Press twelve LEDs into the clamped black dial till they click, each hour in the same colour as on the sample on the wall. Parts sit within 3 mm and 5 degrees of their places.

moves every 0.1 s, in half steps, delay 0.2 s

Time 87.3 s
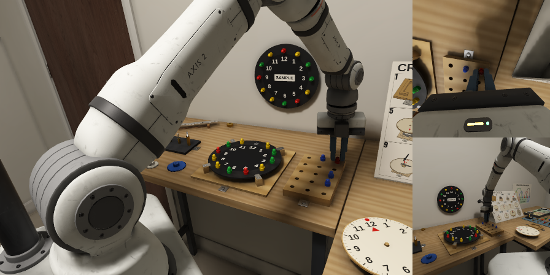C526 R576614422500600500595500469009e519496376

hold
hold
R500478500
R497458501
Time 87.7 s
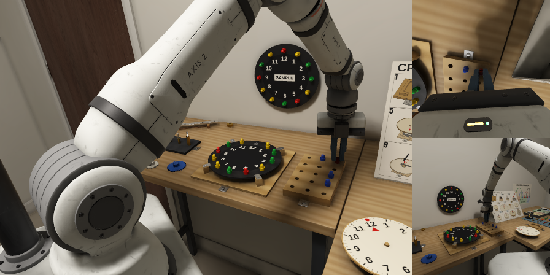C526 R576614422500600500595500469008e520496376

R488440508
R472442519
R448456539
R423478556
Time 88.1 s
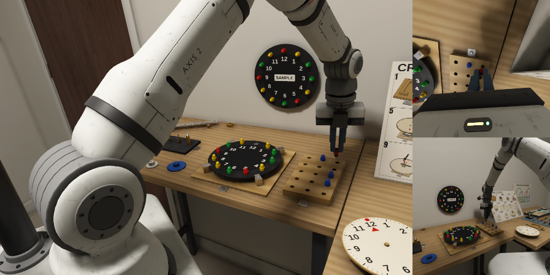C526 R574604423501600500595499468008e515490375

R411494566
R408498567
R408500567
R408498567
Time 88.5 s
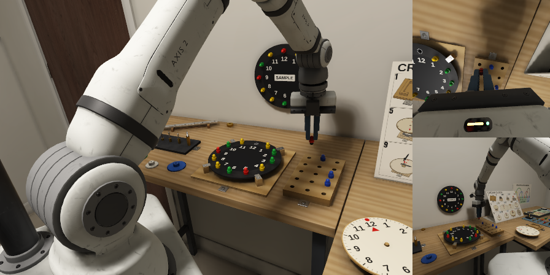C526 R559601434501600500595499469008e508487379

R408500567
R411500566
R416504564
R423508556
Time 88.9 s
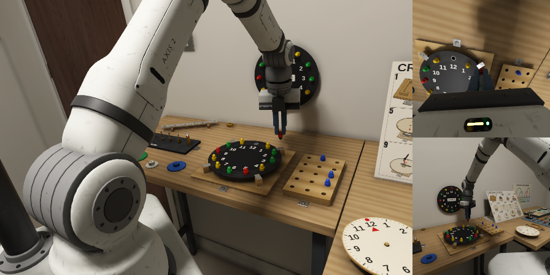C526 R539601449501600500595499469008e497487387

R445516542
R468520523
R487520510
R497512503
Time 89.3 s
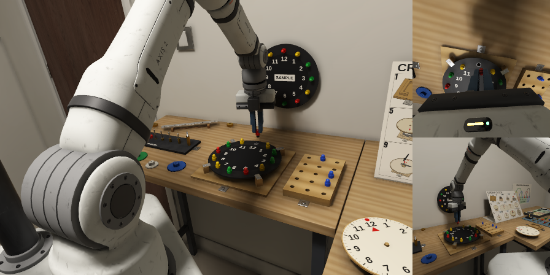C526 R527604458501600500595499469008e491489393

R500504500
hold
hold
R500512500
R500524500
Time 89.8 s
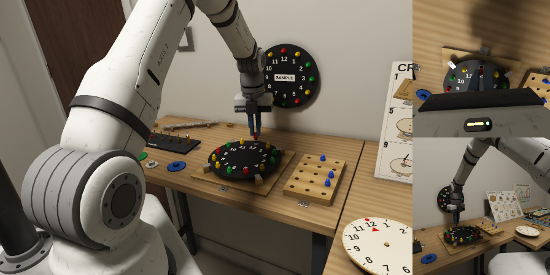C526 R526605459500600500595500469008e491490393

R500528500
R500524500
R501524498
R499530497
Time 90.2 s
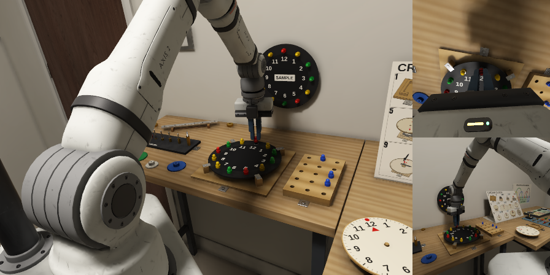C526 R526610459500600500595500469009e492492395

R498536499
R498532499
hold
R498532499
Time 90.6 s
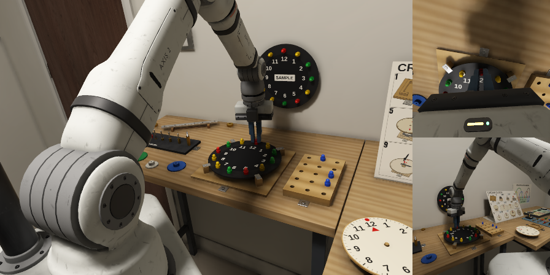C526 R526612459501600501595499469009e493493396

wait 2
R498516499
R500504500499500502510
R500502500499500502507
hold
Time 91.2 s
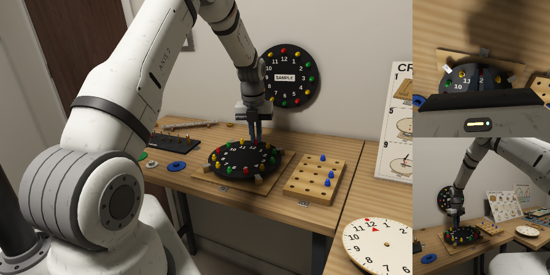C526 R526612459501600501595499469009e492493396

R500500500
hold
hold
hold
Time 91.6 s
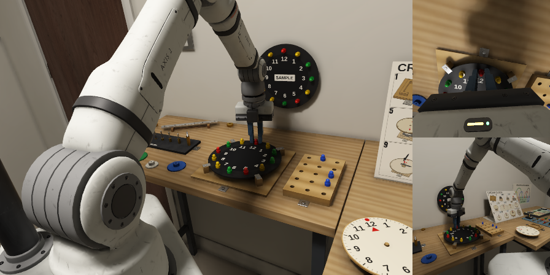C526 R526612459500600500595500469016e493493396

R498476499500500500525
R495454496
R486434481
R475430461
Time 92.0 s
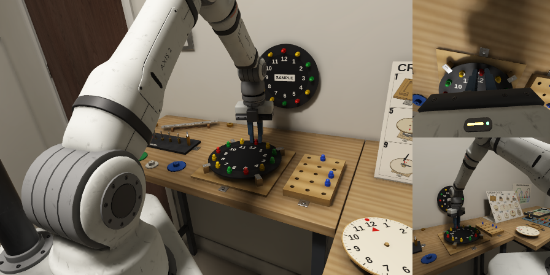C526 R526611459500600500595500469016e492492395

R462428442
R451432427
R446438418
R445444415
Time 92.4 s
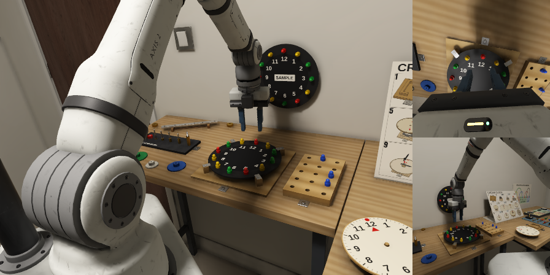C526 R522597452500600500595500469041e487481386

R447454421
R454462430
R466472448
R478482466
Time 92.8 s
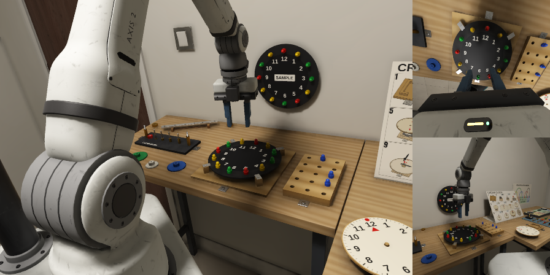C526 R511585435500600501595500468041e478467371

R488492482
hold
hold
hold
